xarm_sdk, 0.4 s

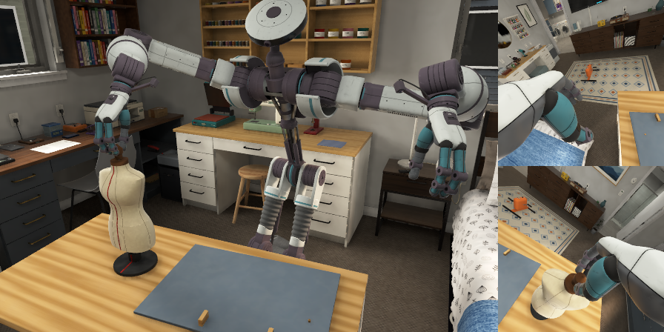R 759 -141 430, 0 0 -100, 97 23 0, 23, tips 20 37 153, 34 81 155, 9 81 154. L 503 688 431, 17 -17 -97, -73 -69 -1, 76, tips 21 -10 154, 30 -106 155, 6 -106 155. Camera 1344 821 754, -74 -57 -35, -60 80 -2
right.set_servo_cartesian([759.2, -141.0, 430.2, 180.0, -0.3, 103.1])
right.set_gripper_position(166)
right.move_thumb(20.2, 37.0, 153.1)
right.move_index(33.8, 80.5, 154.6)
right.move_middle(9.2, 80.7, 154.0)
left.set_servo_cartesian([502.8, 687.6, 431.0, -179.7, -13.6, -46.7])
left.set_gripper_position(541)
left.move_thumb(21.1, -9.7, 153.6)
left.move_index(29.7, -105.9, 154.8)
left.move_middle(5.6, -105.9, 155.1)

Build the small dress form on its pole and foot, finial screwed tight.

right.set_servo_cartesian([759.8, -140.9, 430.4, 179.9, -0.1, 60.0])
right.set_gripper_position(53)
right.move_thumb(22.7, 50.5, 149.5)
right.move_index(32.7, 73.4, 152.6)
right.move_middle(8.2, 75.2, 151.9)
left.set_servo_cartesian([502.8, 688.4, 430.3, -179.7, -13.6, -46.6])
left.set_gripper_position(544)
left.move_thumb(21.2, -9.9, 153.6)
left.move_index(29.9, -105.7, 154.8)
left.move_middle(5.6, -106.1, 155.1)
